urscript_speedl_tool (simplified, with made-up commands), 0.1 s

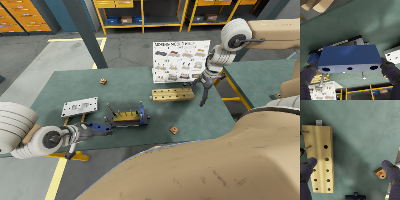R 267 459 349, 0 100 0, 8 0 -100, 123, tips 0 -70 146, 0 69 147. L -237 466 155, 11 89 44, -97 0 25, 103, tips 0 60 147, 0 -60 147. Base. Head -24 56. Camera 631, 0 83 56, 100 0 0

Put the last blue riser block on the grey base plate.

right: speedl(in_tool([0.000, 0.000, 0.000, 0.00, 0.00, 0.00]), a=5)
right: rq_move(7)
right: set_thumb([0.000, 0.000, 0.000])
right: set_index([0.000, 0.000, 0.000])
left: speedl(in_tool([-0.064, 0.027, -0.042, 0.34, -0.03, 0.63]), a=5)
left: rq_move(77)
left: set_thumb([0.000, 0.000, 0.000])
left: set_index([0.000, 0.000, 0.000])
set_base([0.000, 0.000, 0.00])
set_head([0.00, 0.00])
